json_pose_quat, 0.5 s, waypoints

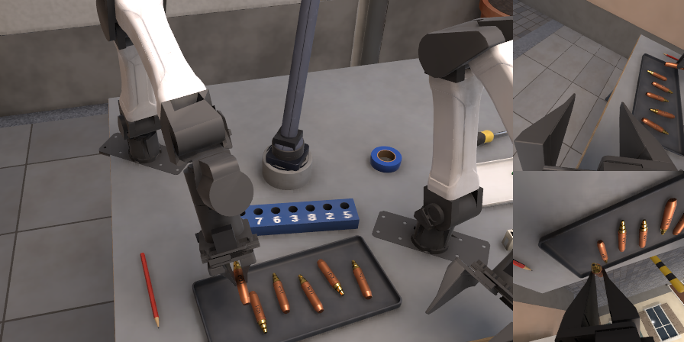R 317 44 73, 30 41 -86, -59 79 17, 14. L 304 353 109, 63 -44 -64, -55 -83 3, 75. Camera 749 269 741, -67 -30 -68, -40 92 -1
{"right": {"position": [0.317, 0.044, 0.073], "rotation": [0.210, -0.283, 0.923, 0.156], "gripper": 0.014}, "left": {"position": [0.304, 0.353, 0.109], "rotation": [0.135, 0.868, -0.255, 0.403], "gripper": 0.075}}

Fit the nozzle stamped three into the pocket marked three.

{"right": {"position": [0.232, 0.047, 0.100], "rotation": [-0.021, -0.130, 0.984, 0.121], "gripper": 0.013}}
